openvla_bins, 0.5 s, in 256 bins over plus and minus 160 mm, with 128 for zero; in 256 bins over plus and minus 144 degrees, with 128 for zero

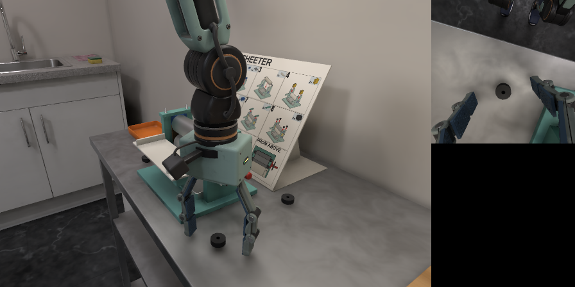R 4 156 512, 2 91 40, -89 -16 42, 97. Base. Camera 1171, -2 -92 -40

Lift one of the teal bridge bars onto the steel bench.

130 88 111 128 128 128 180 128 128 128
